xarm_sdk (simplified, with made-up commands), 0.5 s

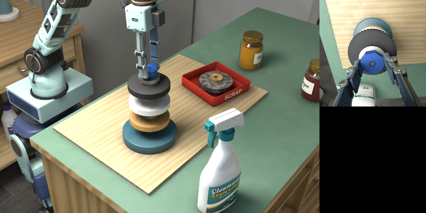R 574 -11 267, 9 -1 -100, -16 99 -3, 46. Base. Camera 1220 -732 842, -52 62 -59, 76 65 0
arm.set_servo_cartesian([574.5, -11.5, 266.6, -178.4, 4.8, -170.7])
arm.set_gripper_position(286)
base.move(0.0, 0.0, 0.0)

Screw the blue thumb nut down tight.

arm.set_gripper_position(226)
base.move(-0.1, -0.2, 0.0)
